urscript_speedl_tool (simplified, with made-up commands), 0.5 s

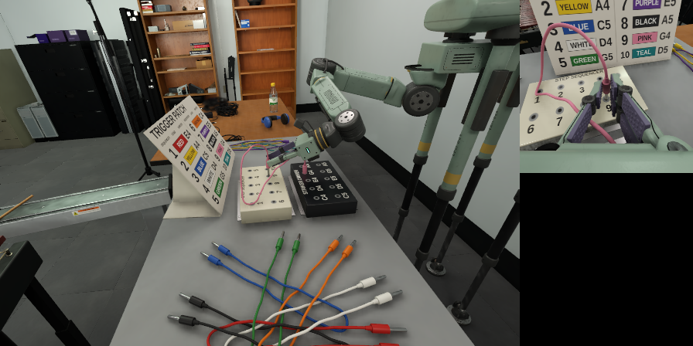R 22 344 688, -87 47 17, 20 1 98, 13. Base. Camera 447, -3 49 87, 100 6 0

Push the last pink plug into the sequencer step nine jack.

speedl(in_tool([-0.023, 0.000, 0.015, 0.00, -0.42, -0.01]), a=5)
rq_move(255)
set_base([0.000, 0.000, 0.000])
